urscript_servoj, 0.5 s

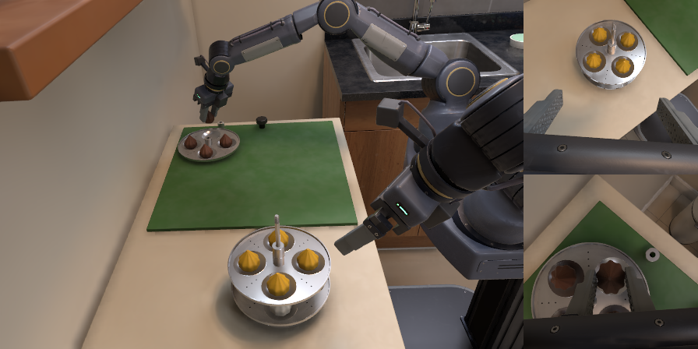R joints -2 58 -16 50 -28 52 51, 714 -338 95, 32 -31 -90, -69 -72 0, 32. L joints 20 -8 -12 102 17 66 -82, 381 370 283, 44 -36 -82, -64 -77 0, 110. Torso joints 534. Base. Camera 496 783 659, 5 -81 -58, -100 -2 -6
servoj([-0.0434, 1.0115, -0.2739, 0.8756, -0.4942, 0.9098, 0.8862]) # right
rq_move(180) # right
servoj([0.3561, -0.1338, -0.2140, 1.7743, 0.2939, 1.1536, -1.4262]) # left
rq_move(0) # left
set_torso([0.534])
set_base([0.000, 0.000, 0.0000])

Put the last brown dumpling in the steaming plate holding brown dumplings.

servoj([-0.0207, 1.0815, -0.2898, 0.8973, -0.5002, 0.8164, 0.9218]) # right
rq_move(183) # right
set_base([0.000, 0.000, 0.0001])
